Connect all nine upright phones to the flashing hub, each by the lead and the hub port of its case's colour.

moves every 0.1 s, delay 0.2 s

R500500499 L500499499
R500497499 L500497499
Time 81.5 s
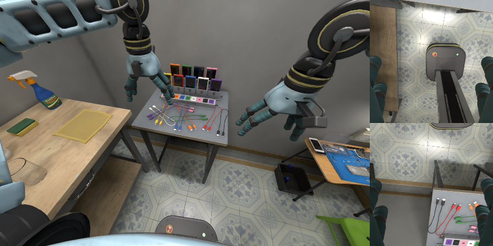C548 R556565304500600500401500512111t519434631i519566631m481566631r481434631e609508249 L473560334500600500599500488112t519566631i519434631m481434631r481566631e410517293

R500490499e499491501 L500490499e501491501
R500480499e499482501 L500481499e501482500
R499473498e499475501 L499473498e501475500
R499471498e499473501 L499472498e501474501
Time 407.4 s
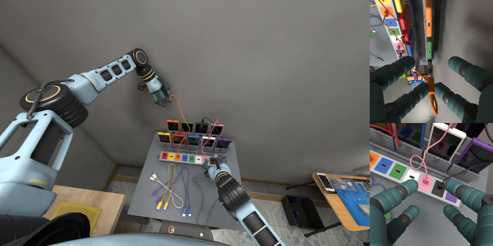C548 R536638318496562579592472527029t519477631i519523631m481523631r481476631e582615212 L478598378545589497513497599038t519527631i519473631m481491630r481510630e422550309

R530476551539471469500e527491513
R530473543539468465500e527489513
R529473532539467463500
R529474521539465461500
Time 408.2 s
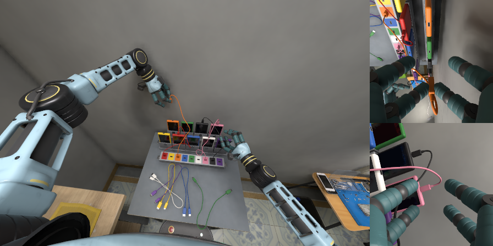C548 R555623342450502587516402512029t519477631i519523631m481523631r481477631e600607220 L478598378545589497513497599038t519527631i519473631m481491630r481510630e422550309

R539493469526465468500
R542494464523467471500e520482513
R543495460520468475500e518483512
R543494459517471479500e515484511
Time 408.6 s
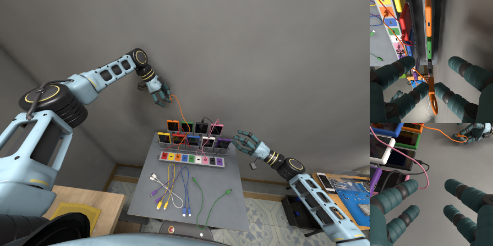C548 R567620332421504561479404479029t519477631i519523631m481523631r481477631e608601224 L478598378545589497513497599038t519527631i519473631m481491630r481510630e422550309

R541493460513473483500e514485510
R537492462511477486500e511487509
R532492466508480489500e509489508
R525493472506484492500e507491506
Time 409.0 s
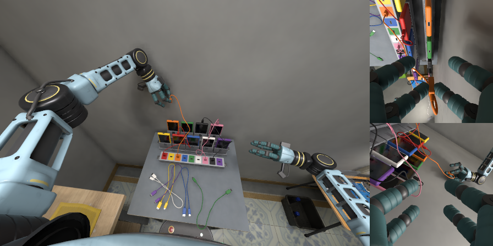C548 R581619319408515536469416455029t519477631i519523631m481523631r481477631e613595226 L478598378545589497513497599038t519527631i519473631m481491630r481510630e422550309

R518494479504488495500e505494506
R511496486502493497500
hold
hold
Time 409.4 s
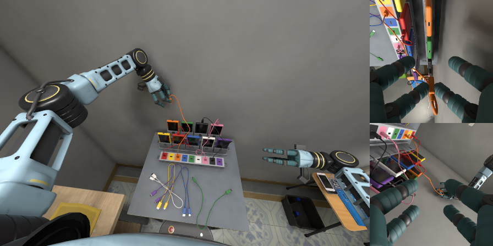C548 R588617311405520523470421446029t519477631i519523631m481523631r481477631e615593227 L478597378545589497513497599038t519527631i519473631m481491630r481510630e422550309

R498499498500499500500
R498499499
hold
hold
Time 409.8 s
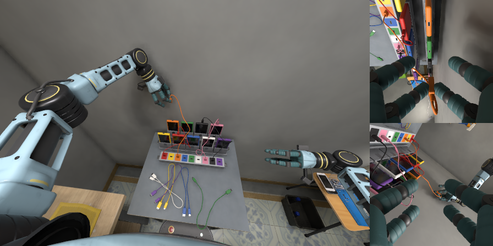C548 R589617310405521521471422445029t519477631i519523631m481523631r481477631e615592227 L478597378545589497513497599038t519527631i519473631m481491630r481510630e422550309

R499501499 L499502499
R499507499e499508501 L499507499e503507501
R499515499e499516501 L499515498e503516501
R499523499e499524502 L499523498e503524501
R499529499e498528502 L499530499e502529501
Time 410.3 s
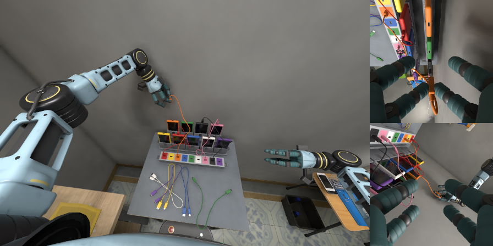C548 R589617310404521521471422445029t519477631i519523631m481523631r481477631e615593228 L478598378545589497513497599038t519527631i519473631m481491630r481510630e422551309

R499531499e498529502 L499531499e503529501
R499529499e499528502 L499529499e503528501
R499526499e500527501 L499526498e502527501
R499526499e500527501 L499526498e502528501
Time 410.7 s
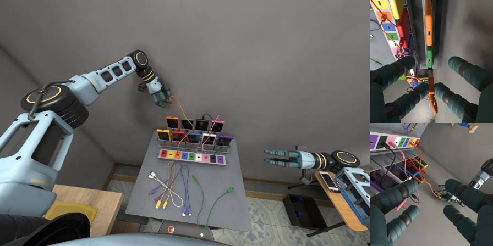C548 R589619310404521521471422445029t519477631i519523631m481523631r481477631e614594228 L478599378545589497513497599038t519527631i519473631m481491630r481510630e422552309

R499526499e500528501 L499527498e502528501
R499527499e499529501 L499528499e503529501
R499526499e499528501 L499527499e503528501
R499526499e499527501 L499525499e503527501
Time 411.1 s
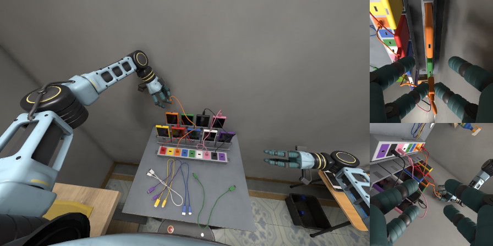C548 R589619310404521521471422445029t519477631i519523631m481523631r481477631e615594228 L478599378545589497513497599038t519527631i519473631m481491630r481510630e422552309

R499522499e501525500 L499521498e502525501
R499515499e502520500 L499515498e502520501
hold
hold
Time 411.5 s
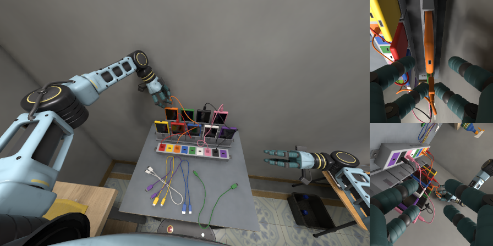C548 R589618310404521521471422445029t519477631i519523631m481523631r481477631e615594228 L478599378545589497513497599038t519527631i519473631m481491630r481510630e422551309

hold
hold
L499500498500500501500
L498501498501500503500
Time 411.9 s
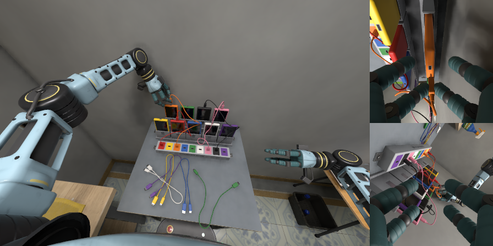C548 R589617310404521521471422445029t519477631i519523631m481523631r481477631e615592228 L478597378545589497513497599038t519527631i519473631m481491630r481510630e422550309

L498501498501500504500
L497501498501499505500
L497502498501499505500
L498503498
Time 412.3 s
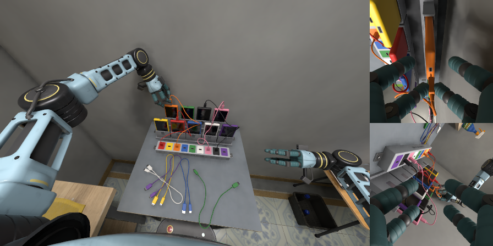C548 R589617310404521521471422445029t519477631i519523631m481523631r481477631e615592228 L477598378541591498512496599038t519527631i519473631m481491630r481510630e422549309

L499505498
L499505498
L499505499
L499505499
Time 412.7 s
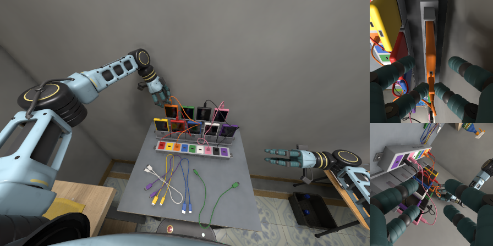C548 R589617310404521521471422445029t519477631i519523631m481523631r481477631e615592228 L477599377539592499512496599038t519527631i519473631m481491630r481510630e422549309

L499505499
L500506499
L500507499
L500509499
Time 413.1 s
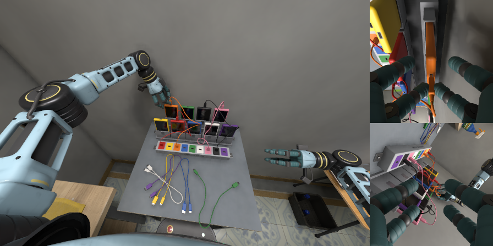C548 R589617311404521521471422445029t519477631i519523631m481523631r481477631e615592228 L477600378539592499512496599038t519527631i519473631m481491630r481510630e422550309

L500509499
hold
hold
hold
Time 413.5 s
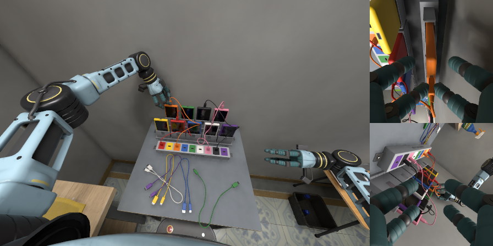C548 R589617311404521521471422445029t519477631i519523631m481523631r481477631e615592229 L477601378540592499512496599038t519527631i519473631m481492630r481510630e422551310

Lm500489500r500509500
Lm500489498r500512499
Lr500511498
Lm500493500r500508500
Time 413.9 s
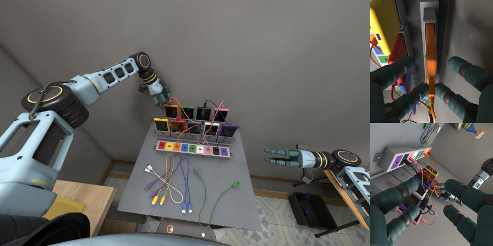C548 R589617311404521521471422445029t519477631i519523631m481523631r481477631e615592228 L477602378539592499512496599038t519527631i519473631m481487629r481514630e422551309

Lm500500502r500499501
Lm500502503r500496502
Lm500504502r500495502
L499500499
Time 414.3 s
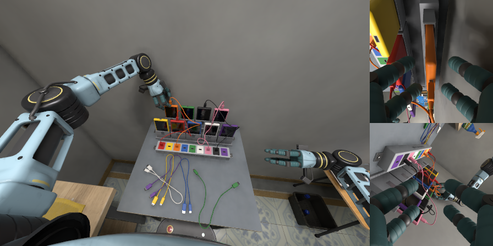C548 R589617310404521521471422445029t519477631i519523631m481523631r481477631e615592228 L477602377539592499512496599038t519527631i519473631m481482630r481519630e422551309

hold
hold
R499499498
hold
hold
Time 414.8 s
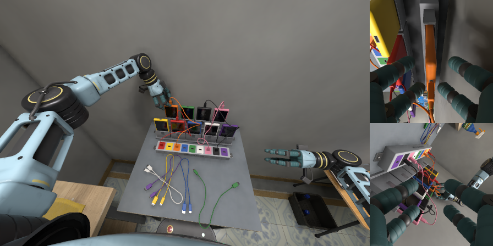C548 R589617310404521521471422445029t519477631i519523631m481523631r481477631e615592228 L477603377539592499512496599038t519527631i519473631m481485631r481516631e422551309

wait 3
L498500499
L497500499
hold
hold
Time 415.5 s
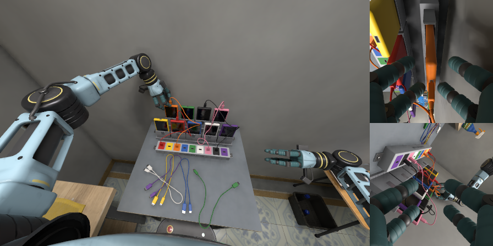C548 R589617310404521521471422445029t519477631i519523631m481523631r481477631e615592227 L477603377539592499512496599038t519527631i519473631m481485631r481516631e422551309

L499500498
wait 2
L499495498
L498491498500500499500
L498488498499500499500
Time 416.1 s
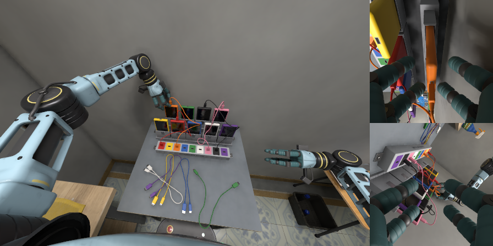C548 R589617310404521521471422445029t519477631i519523631m481523631r481477631e615592227 L477603377539592499512496599038t519527631i519473631m481485631r481516631e422551309

L499488499498500499500
L500488499497500499500
L501489499497500500500
hold
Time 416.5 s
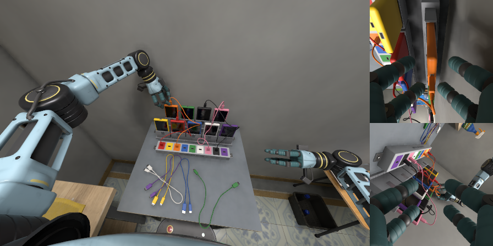C548 R589617310404521521471422445029t519477631i519523631m481523631r481477631e615592228 L477599377540592497512498599038t519527631i519473631m481485631r481516631e422550309

L499496498
hold
hold
hold
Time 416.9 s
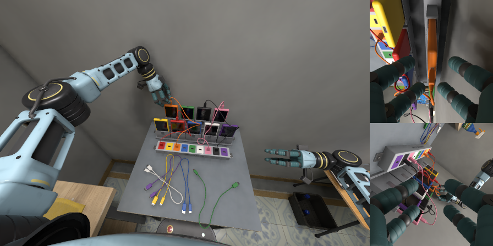C548 R589617310404521521471422445029t519477631i519523631m481523631r481477631e615592227 L477597377539592496512500599038t519527631i519473631m481485631r481516631e424549309

Lm500509499r500492500
Lm500517494r500482493
hold
Lm500513493r500486492
Lm500519489r500482489
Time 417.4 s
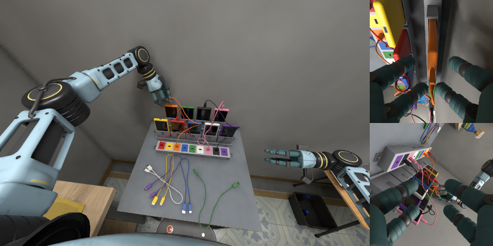C548 R589617310404521521471422445029t519477631i519523631m481523631r481477631e615592227 L477597377539592496512500599038t519527631i519473631m481492629r481509630e424549309

Lr500479488
L499499499m500519489r500479488
hold
hold
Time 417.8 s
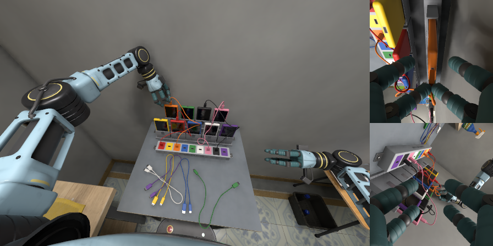C548 R589617310404521521471422445029t519477631i519523631m481523631r481477631e615592227 L477597377539592496512500599038t519527631i519473631m481493629r481508629e424549309

hold
L500500498
L501502499
L501504499499500500500
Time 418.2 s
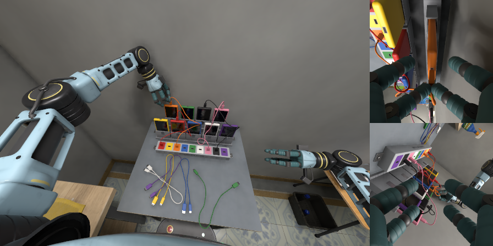C548 R589617310404521521471422445029t519477631i519523631m481523631r481477631e615592227 L477597377539592496512500599038t519527631i519473631m481493629r481507629e424549309

L501505499
L500507499
L500509499
L500511499
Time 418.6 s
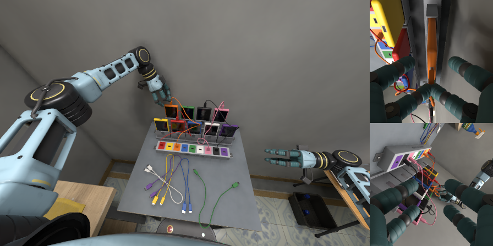C548 R589617310404521521471422445029t519477631i519523631m481523631r481477631e615592228 L477597378540592495512500599038t519527631i519473631m481496627r481504627e425549310

L500512499
L500513499
hold
hold
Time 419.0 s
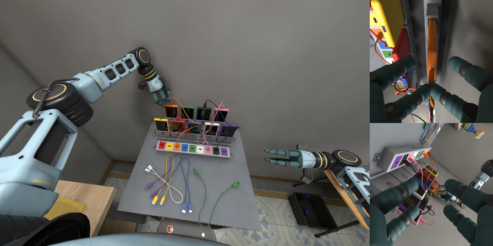C548 R589617311404521521471422445029t519477631i519523631m481523631r481477631e615593229 L477598378540591495512500599038t519527631i519473631m481495627r481504627e425550311

hold
hold
L499505499500500501500t500502500i500497500m500473504r500525504
L497501499500500500500m500465504r500536504
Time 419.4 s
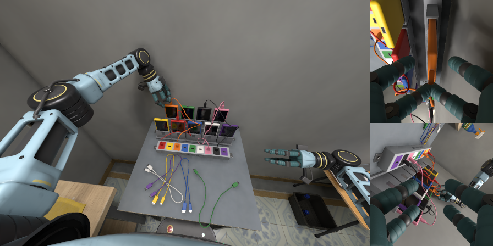C548 R589617311404521521471422445029t519477631i519523631m481523631r481477631e615593229 L477598378541591495512500599038t519527631i519473631m481495627r481504627e425550311

L497500499m500460503r500541503
Lt500501500m500481501r500530501
Lm500499500r500504500
L496495499m500508500r500498500
